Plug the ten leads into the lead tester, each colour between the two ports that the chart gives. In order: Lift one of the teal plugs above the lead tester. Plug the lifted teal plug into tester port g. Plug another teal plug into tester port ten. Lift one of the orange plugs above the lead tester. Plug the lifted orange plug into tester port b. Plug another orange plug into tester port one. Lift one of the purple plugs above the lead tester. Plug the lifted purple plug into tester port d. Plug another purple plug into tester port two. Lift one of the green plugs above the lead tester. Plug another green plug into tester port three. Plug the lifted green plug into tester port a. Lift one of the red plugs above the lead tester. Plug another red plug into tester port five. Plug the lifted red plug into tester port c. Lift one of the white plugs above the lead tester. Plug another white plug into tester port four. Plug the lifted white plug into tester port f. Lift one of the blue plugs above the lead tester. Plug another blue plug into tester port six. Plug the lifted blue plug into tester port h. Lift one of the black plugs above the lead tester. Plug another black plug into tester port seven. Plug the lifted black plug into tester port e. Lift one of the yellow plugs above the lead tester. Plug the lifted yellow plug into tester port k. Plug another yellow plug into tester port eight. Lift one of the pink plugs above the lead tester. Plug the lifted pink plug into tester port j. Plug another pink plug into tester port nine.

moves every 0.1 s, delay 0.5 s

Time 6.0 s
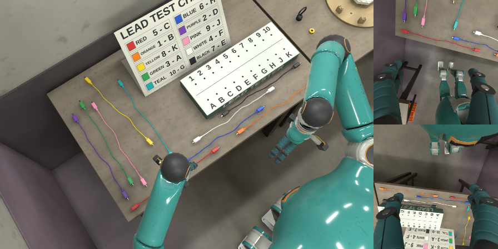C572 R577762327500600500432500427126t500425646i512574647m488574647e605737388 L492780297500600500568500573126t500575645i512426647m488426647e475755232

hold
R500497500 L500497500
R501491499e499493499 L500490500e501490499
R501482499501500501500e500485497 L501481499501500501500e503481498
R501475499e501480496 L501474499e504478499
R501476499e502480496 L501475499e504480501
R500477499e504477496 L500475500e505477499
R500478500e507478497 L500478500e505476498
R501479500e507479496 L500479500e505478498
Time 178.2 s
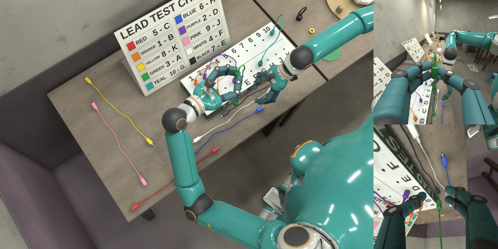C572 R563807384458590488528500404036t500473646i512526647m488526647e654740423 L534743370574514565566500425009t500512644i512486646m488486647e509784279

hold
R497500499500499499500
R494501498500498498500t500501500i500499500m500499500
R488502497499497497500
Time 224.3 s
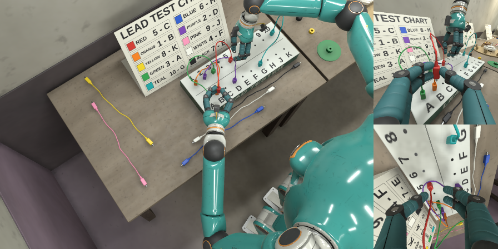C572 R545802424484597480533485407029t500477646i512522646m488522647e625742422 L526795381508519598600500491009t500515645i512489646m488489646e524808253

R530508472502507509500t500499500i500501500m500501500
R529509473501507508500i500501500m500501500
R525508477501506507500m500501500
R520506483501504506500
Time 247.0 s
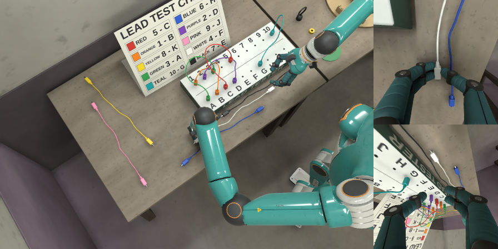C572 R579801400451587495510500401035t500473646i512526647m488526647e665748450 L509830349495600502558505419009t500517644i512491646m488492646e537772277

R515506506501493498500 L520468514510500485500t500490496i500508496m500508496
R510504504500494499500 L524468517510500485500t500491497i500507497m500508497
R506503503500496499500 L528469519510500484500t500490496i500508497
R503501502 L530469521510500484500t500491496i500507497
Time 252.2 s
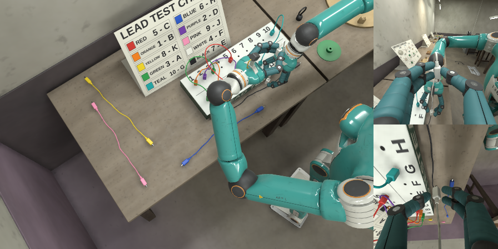C572 R574810400465590475556499417021t500481644i512520646m488520646e661750449 L565743390575514565565500424009t500517644i512490646m488492647e543780297

Rt500502501i500496500m500496500
Rt500503501i500495500m500494500
Rt500503500
Rt500505500i500495500m500495500
Rt500505500i500495500m500494500
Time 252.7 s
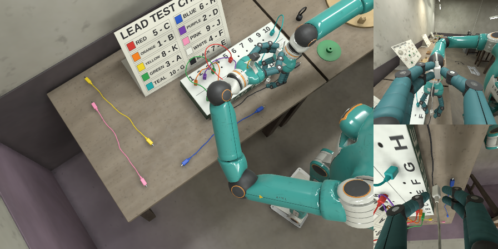C572 R573810399464590475555499417023t500479645i512520647m488520647e660751449 L565743390575514565565500424009t500517644i512490646m488492647e543780297

Rt500504500i500495500m500494500
Rt500500499i500499500m500494500
Rt500499500m500494500
Rt500504498i500496498m500498498
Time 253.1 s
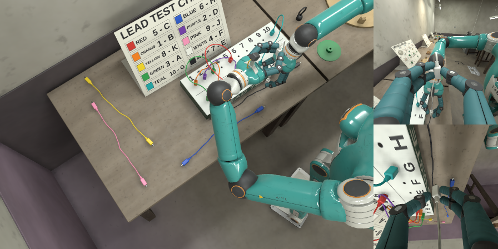C572 R573810399464590475555499417015t500482646i512515647m488515647e660751448 L565743390575514565565500424009t500517644i512490646m488492647e543780297

Rt500511496i500491496m500495496
Rt500517493i500487495m500492495
Ri500486494m500492496
Ri500485494
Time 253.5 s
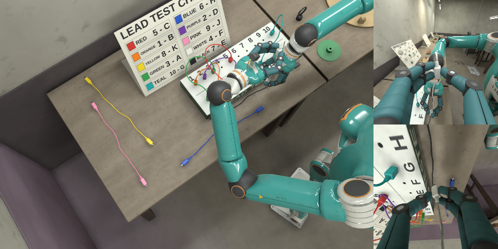C572 R573810399464590475555499417008t500486645i512513647m488508647e660751449 L565743390575514565565500424009t500517644i512490646m488492647e543780297

Rt500509496i500486495m500497499
R499498501500501499500t500508497i500488495m500498500 L499501499500499500500
R498496501500502499500i500487495 L497503498500497500500
R494491502500505499500 L493506495500494500500
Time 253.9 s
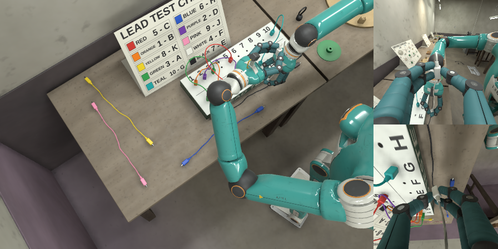C572 R573810399464590475555499417002t500489644i512512647m488504644e660751449 L565743390575514565565500424009t500517644i512490646m488492647e543780297

R490487504499507499500 L490510493500492500500
R487482506498509498500 L487513490500490500500
R485481507498511497500e488486497 L484514489500488500500
R482482509498512497500 L483514488499487500500
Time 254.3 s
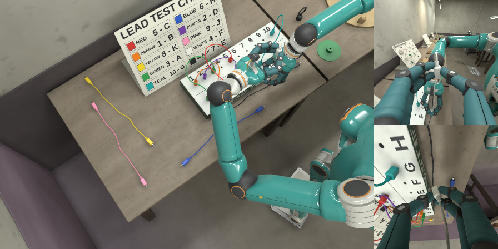C572 R573809400465590476555499416001t500489644i512513647m488503645e660750448 L565743390574514566566500425009t500517644i512490646m488492647e543780297

R481486510498513497500 L483515488499487501500
R479490510499513497500 L483515489500486500500
R477493510499512497500 L484515490500486500500
R475496510498512497500 L484515490499487500500
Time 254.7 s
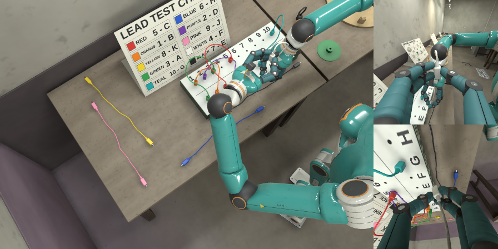C572 R569803402464591478544496410001t500489645i512513647m488503645e657748448 L560748387565514575576500435009t500517644i512490646m488492647e543784289

R474497511498512497500 L484514490500487500500
R475497511499512497500 L484516489500487500500
R475496511499512498500 L483517489499487500500e509505474
R475497511499513498500 L483521491499487500500
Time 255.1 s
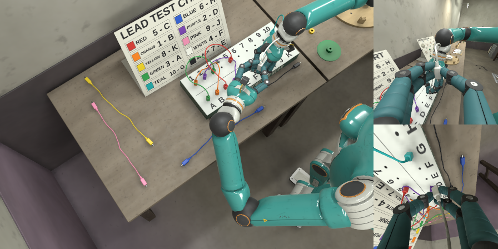C572 R560798406465592483526492404001t500489645i512513647m488503645e650744445 L552754382548515586587499452009t500517644i512490646m488492647e546789277

R475498511498513498500 L485527495500487501500
R475500511498512497500 L486532496500487501500
R476500512499511497500 L487534496499487500500
R480508510499509498500t500509496i500486494m500497498 L487536496499487500500
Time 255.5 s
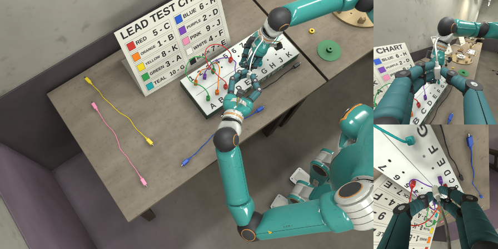C572 R549796410467593486508488401001t500489645i512513647m488503645e641743440 L545761377530516594595499470009t500517644i512490646m488492647e550793266

R486518508500506499500t500508497i500487495m500498499 L488537496500487500500
R492524506500504500500i500487494 L488535496500488500500
R496526504 L489531496499489500500
R498525503 L491525497499491500500
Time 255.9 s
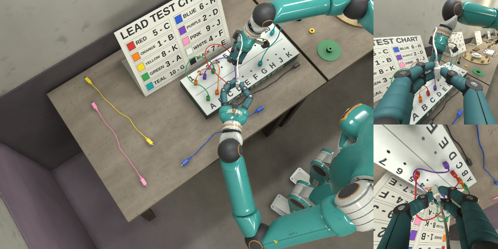C572 R539796415468594489492486401001t500489645i512513647m488503645e632742433 L539771375513516598599500486009t500517644i512490646m488492647e556797258

R498520502t500510495i500489496m500497498 L493521498500493500500
R498514501e498504497 L494514499500495500500
R499510501 L497509499500496500500
R500504501 L499504500
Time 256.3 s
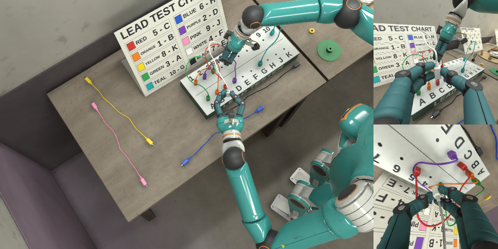C572 R533802418469595491481485403001t500489645i512512647m488503645e625745426 L533787373495517598600500505009t500517644i512490646m488492647e566804253

hold
R500500500
hold
hold
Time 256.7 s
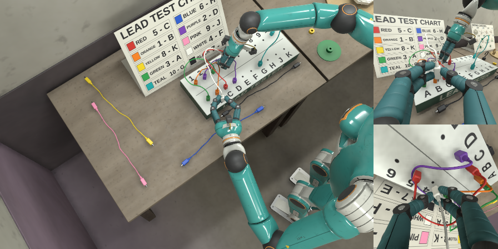C572 R531811419469595491481485403001t500490644i512513647m488503644e624750424 L529796372484517597599500517009t500517644i512490646m488492647e572809253

R500501501499500499500
R500503503496500497500
R500504502496500497500
R500504501
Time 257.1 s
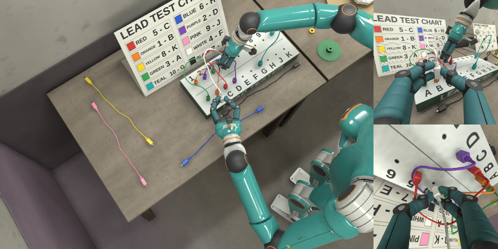C572 R532812419469595491481485403001t500490644i512513647m488503644e624750424 L529797372482517597598500518009t500517644i512490646m488492647e573809253

hold
hold
R500501500
R501503499
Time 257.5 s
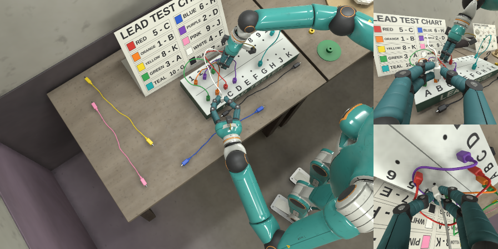C572 R532813420472595488480482404001t500490644i512513647m488503644e623750423 L529797372482517597598500518009t500517644i512490646m488492647e573809253

R501504499
R500504500
R500503500
hold
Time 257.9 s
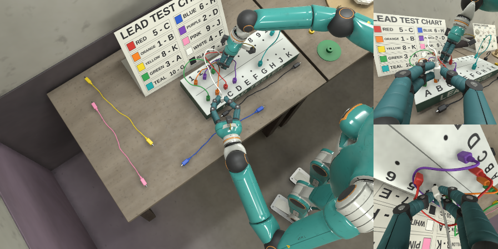C572 R532814420472595488480482404001t500490644i512513647m488503644e622751422 L529797372482517597598500518009t500517644i512490646m488492647e573809253

Rt500510496i500487495m500496499
Rt500511495i500486494m500495498
R500502500t500513495i500485494m500494498
R500503500m500494497
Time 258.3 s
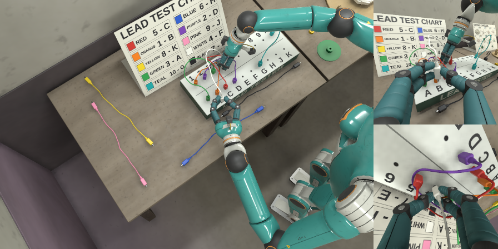C572 R532815420472595488480482404000t500490644i512513647m488503644e622752422 L529797372482517597598500518009t500517644i512490646m488492647e573809253

R499504500
R499505500t500512494i500484494
R500505500 L499500500
R500506500
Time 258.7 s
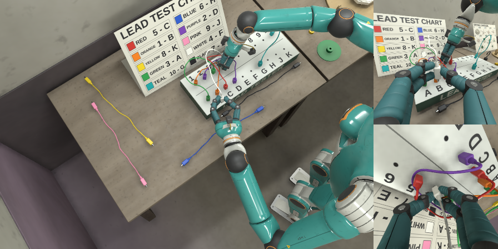C572 R532815420472595487480482404000t500491644i512513647m488502644e622752422 L529797372482517597598500518009t500517644i512490646m488492647e573809253

R500507501
R500508501
R501508501
R501509501
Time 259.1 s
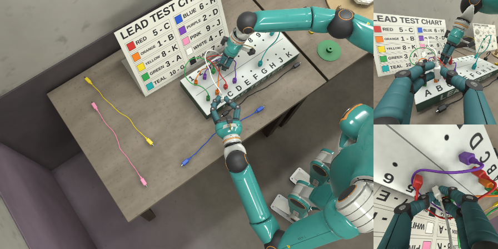C572 R532816420472595488480482404000t500492644i512513647m488502644e622752421 L529797372482517597598500518009t500517644i512490646m488492647e573809253

R501509501
R500508500
hold
Li500508497m500506498
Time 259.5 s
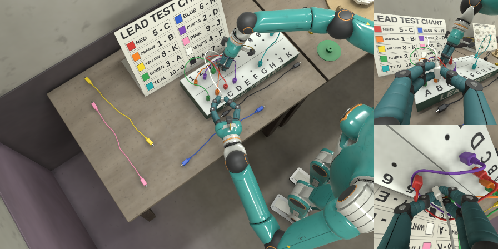C572 R532816420472595487481481404000t500492643i512514648m488501644e622752421 L529797372482517597598500518009t500517644i512490646m488492647e573809253

hold
hold
R501507500
hold
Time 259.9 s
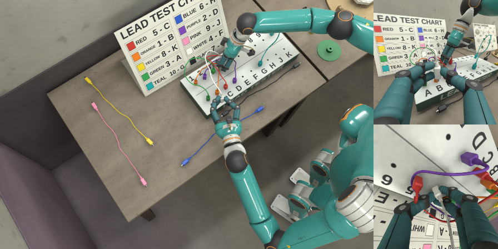C572 R532817420472595487480481404000t500492643i512514648m488501644e622753421 L529797372482517597598500518009t500517644i512490646m488492647e573809253

R501505501
R501502501
R501499500
R500497500
R500497500
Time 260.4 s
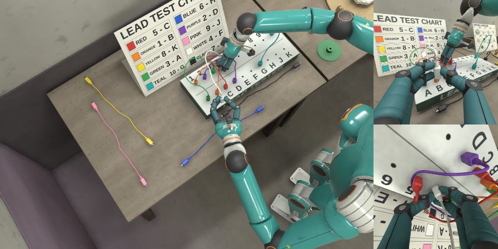C572 R532817420472595487481481404000t500492643i512514648m488501644e622753421 L529797372482517597598500518009t500516644i512491646m488491647e573809253

hold
hold
hold
R500500500
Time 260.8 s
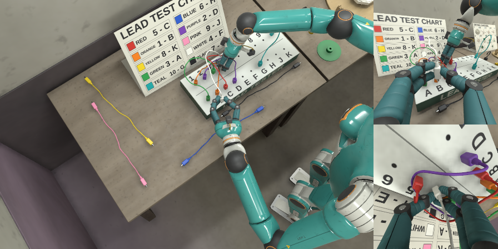C572 R532817420472595487480482404000t500492644i512514648m488501644e622753421 L528797372482517597598500518009t500516644i512491646m488491647e573809253

R500502501
R500504501
R500505500
R500507500
R500509500
R501509501
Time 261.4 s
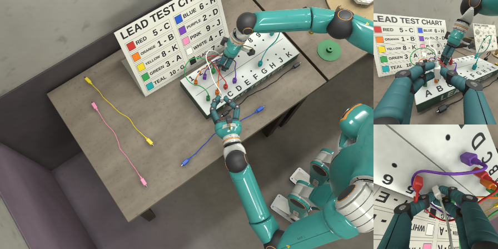C572 R532817420472595488480482404000t500492644i512514648m488501644e622753421 L528796372482517597598500518009t500516644i512491646m488491647e573809253

hold
hold
hold
R501504500
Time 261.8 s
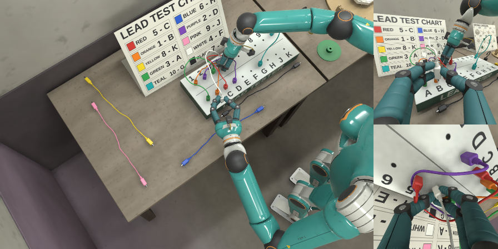C572 R532817420472595487480481404000t500492643i512514648m488501644e622753421 L529796372482517597598500518009t500516644i512491646m488491647e573809253

R501501500t500511495m500495498
R500500500t500505497i500489495m500501500
Rt500495500i500499497m500511502
Rt500488502i500505499m500516503
Rt500487502i500506499m500518503
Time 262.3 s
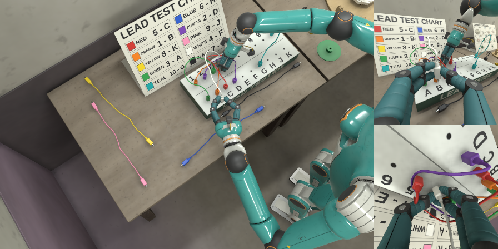C572 R532817420472595487480481404000t500493643i512514648m488501643e622753421 L529797372482517597598500518009t500516644i512491646m488491647e573809253

Rt500488502i500506500
Ri500503500
Rt500498500m500502500
R501500500t500501500
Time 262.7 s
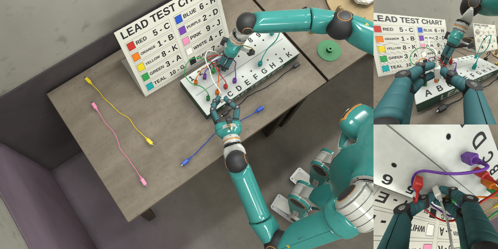C572 R532817420472595487480482404001t500491643i512514647m488503644e622753421 L529797372482517597598500518009t500516644i512491646m488491647e573809253

R502496500m500499500
R502491499t500504499i500497499m500496499
R502481498t500501500i500499500m500501500
R505473497i500501500
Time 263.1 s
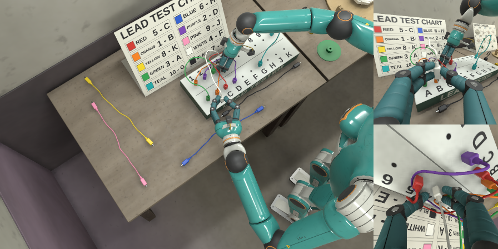C572 R532817420472595488480482404026t500477645i512520646m488520647e622753421 L529796372482517597598500518009t500516644i512491646m488491647e573809253

R512469497501499501500e514481519
R518469495501498502500t500498500i500503500m500503500e521481524
R526473494502497503500t500498500e528485528
R532479493503496503500t500496500i500503500m500503500e533489529
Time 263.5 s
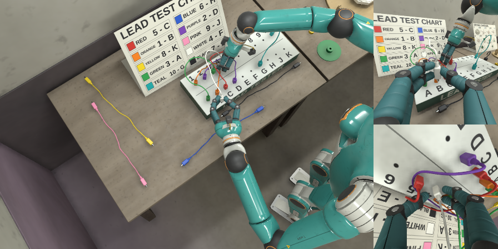C572 R532815420472595488480482404024t500478645i512520646m488519646e623752422 L529797372482517597598500518009t500516644i512491646m488491647e573809253

R536483493503496503500e535490527
R538485492503496504500t500498500e536491524 L501500500
R539489492503496504500e537493521 L504500502
R541495492502496503500e537495518 L509501505500499501500
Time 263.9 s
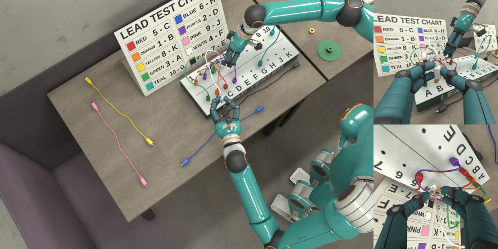C572 R537802419470595489482483403025t500479645i512521646m488521647e629745430 L528796372482517597598500518009t500516644i512491646m488491647e573809253

R541499493502496503500e537496516 L517502511500498501500
R541501493502496503500 L524503515500497502500
R541503493502496503500 L530503518500496502500
R540502494503496503500i500501500m500501500 L534502521500495503500
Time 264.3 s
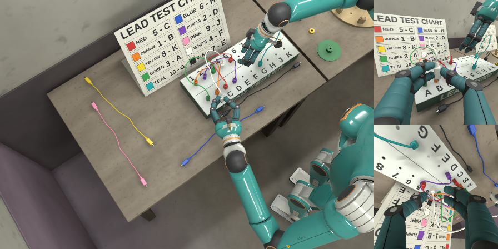C572 R552794416465593492488487402031t500475645i512523646m488523647e644740442 L529797372482517597598500518009t500516644i512491646m488491647e573809253

R539505498503496503500 L535503522501494503500
R538508503503496504500t500499500i500502500m500502500 L534504523501495502500i500507497m500507497
R537511509503496504500i500501500m500501500 L529507527500495502500
R534512512503496504500t500499500 L522510528500495503500
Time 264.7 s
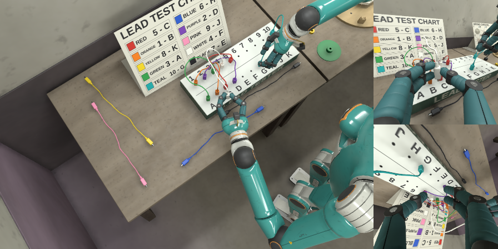C572 R570793413461592493494490401032t500475645i512524646m488524647e660738449 L535798376480517596598502520009t500516644i512491646m488491647e579814258

R521508508 L512508519e515501514
R507502503 Le493499499
R500501500t500499500i500501500m500501500 L499501501e486498494
R507505503501499500500 L505508512500498501500e503500507
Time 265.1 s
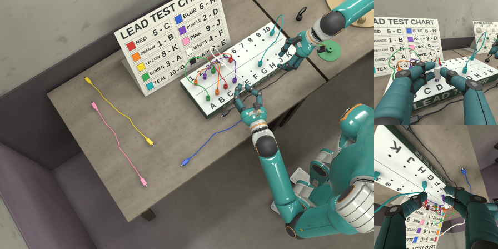C572 R587795412455589495501495400033t500475645i512525646m488525647e677738453 L550799386472515595596505528009t500516644i512491646m488491647e597822271

R516507508502498502500 L513513527501496502500e523501523
R518507508501498502500 L517518534501495502500e532500531
R512504505501498501500 L514520533500495503500
R504501502 L508519526500497502500
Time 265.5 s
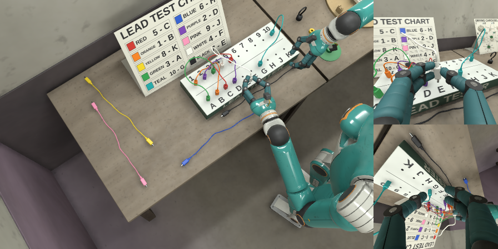C572 R596798416452588496504498400034t500474645i512525646m488525647e689737453 L556801394467514593594508532009t500516644i512491646m488492647e605824278

R501500500500500500500 L501517518
R500500500 L498513511500499500500
L498507507
L499503503
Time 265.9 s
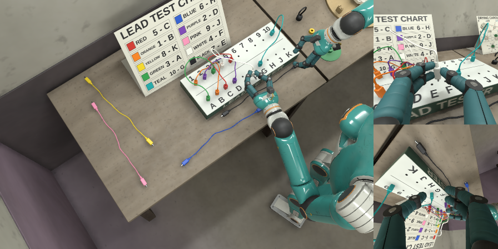C572 R601800418451587496506500400036t500473645i512526646m488526647e696736453 L560807404462512592593509537008t500516644i512491646m488492647e611824286

hold
hold
hold
hold
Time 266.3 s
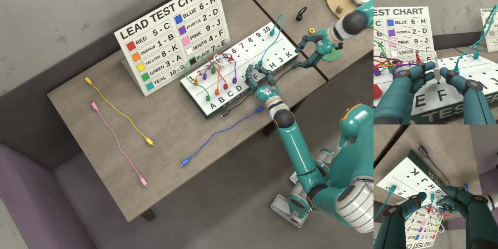C572 R602801419450587497507500400036t500473645i512526646m488526647e697736452 L561814412459511591591511540008t500516644i512491646m488492647e616822293

L501501499
L501501498501500501500
L501501499
L500502499
L500502500
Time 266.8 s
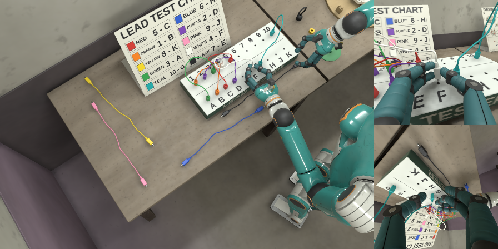C572 R602801419450587497507500400036t500473645i512526646m488526647e697736452 L561814413459512590591511540008t500516644i512491646m488492647e616822294

L500501500
hold
hold
L500501500
